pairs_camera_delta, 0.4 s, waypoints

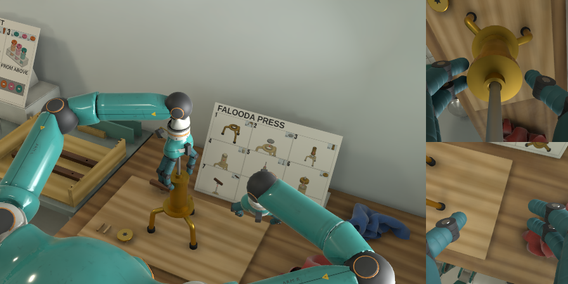R 115 189 1345, 2 39 92, 99 10 -7, 70, tips 0 -44 146, 12 43 147, -12 43 147. L -95 97 1449, -3 80 60, 69 -41 59, 63, tips 0 41 145, 12 -39 146, -12 -39 146. Base. Camera 1160, 4 -80 -59

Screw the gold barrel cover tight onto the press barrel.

R: position x=+0 y=+0 z=+0 grip=+1 thumb thumb_x=+0 thumb_y=-1 thumb_z=+0 index index_x=+0 index_y=+0 index_z=+0 middle middle_x=+0 middle_y=+0 middle_z=+0 | L: position x=+0 y=+2 z=+0 rotation rx=+1.6 ry=-36.1 rz=-26.8 grip=-9 thumb thumb_x=+0 thumb_y=-5 thumb_z=+0 index index_x=+0 index_y=+5 index_z=+0 middle middle_x=+0 middle_y=+5 middle_z=+0 | base forward=+0 left=+0 turn_left=+0.0
